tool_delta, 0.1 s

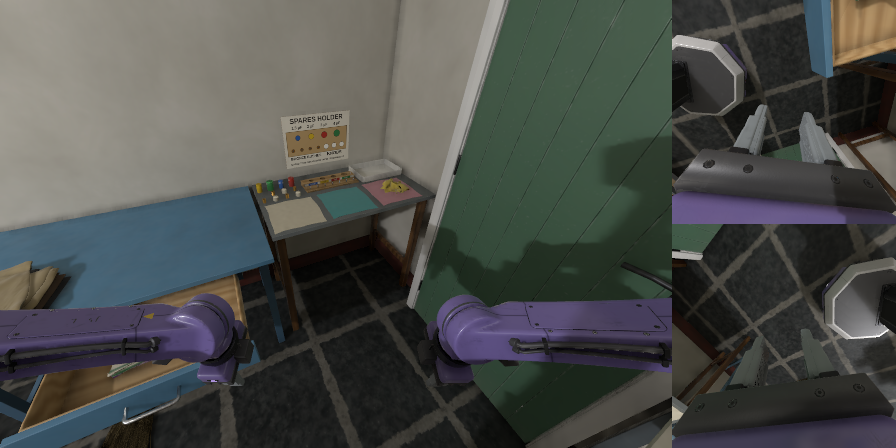R 199 541 237, 0 98 17, 0 17 -98, 44. L -201 541 238, 0 99 17, 1 -17 99, 44. Base. Head 0 36. Camera 1472, 0 59 81, 100 0 0

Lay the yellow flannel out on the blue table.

R500501500500500500500 L500500500500500500500 B536500500
